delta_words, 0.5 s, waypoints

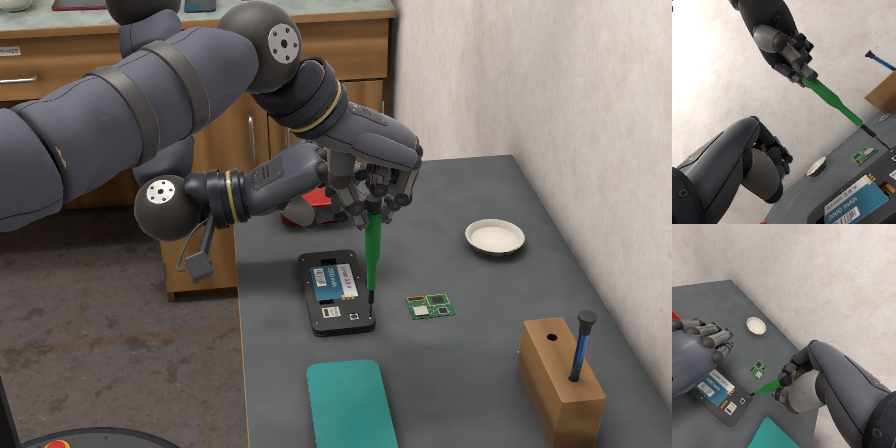R 35 467 716, 3 100 -1, 94 -3 33, 2, tips 17 34 124, 17 58 125, 6 45 63, -10 43 56, -22 42 50. L 33 530 831, 85 49 19, -51 86 6, 0, tips 21 -44 80, 18 -48 125, 6 -43 74, -10 -40 67, -22 -39 60. Base. Camera 1489, 0 56 83, 100 1 0

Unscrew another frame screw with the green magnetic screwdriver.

R left 2 down 4 near 1 ccw 21 tipleft 1 close 2t504526489i504475488m500500500r500499500l500500500 L right 1t500500499i500500500m500500500r500500500l500500500 B500500500
